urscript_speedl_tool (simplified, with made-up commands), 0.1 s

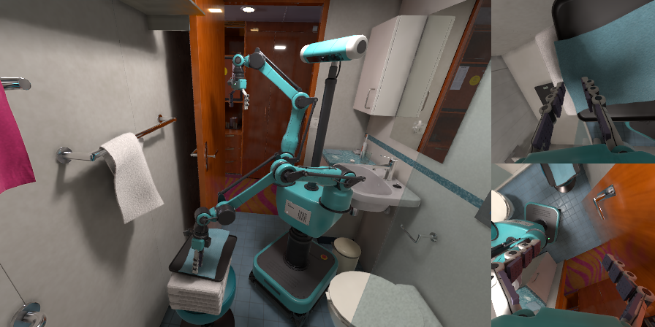R -38 179 1248, 0 100 0, -69 0 72, 116. L -197 826 680, -11 98 -19, 20 21 96, 35. Camera 1479, 1 40 92, 100 -3 0

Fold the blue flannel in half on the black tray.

right: speedl(in_tool([0.000, 0.000, 0.000, 0.00, 0.00, 0.00]), a=5)
right: rq_move(0)
left: speedl(in_tool([-0.001, -0.048, 0.005, 0.10, 0.01, 0.01]), a=5)
left: rq_move(179)
